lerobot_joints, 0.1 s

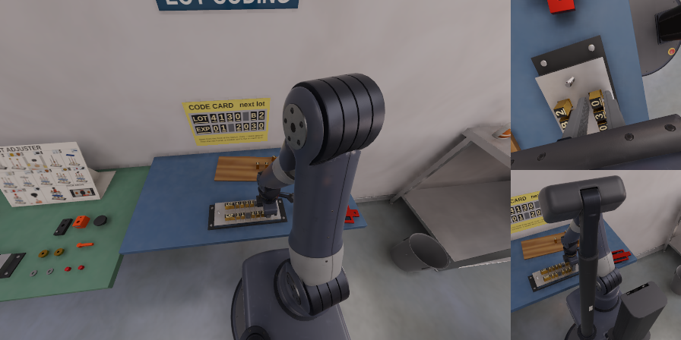R joints -13 27 124 -3 30 106, 329 59 53, -1 -3 -100, -100 0 1, 24. Torso joints 542. Base. Head -6 50. Camera 17 146 713, 63 -7 -77, -11 -99 0
{"j1.pos": -13.4, "j2.pos": 27.1, "j3.pos": 123.7, "j4.pos": -2.8, "j5.pos": 29.8, "j6.pos": 106.1, "grip.pos": 22, "t1.pos": 541.9, "forward.pos": 0.0, "left.pos": 0.0, "turn_left.pos": 0.0, "pan.pos": -6.2, "tilt.pos": 50.4}

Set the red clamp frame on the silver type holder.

{"j1.pos": -11.8, "j2.pos": 23.1, "j3.pos": 123.5, "j4.pos": -2.6, "j5.pos": 34.0, "j6.pos": 104.7, "grip.pos": 58, "t1.pos": 541.9, "forward.pos": -0.1, "left.pos": 0.0, "turn_left.pos": 0.0, "pan.pos": -6.3, "tilt.pos": 50.4}
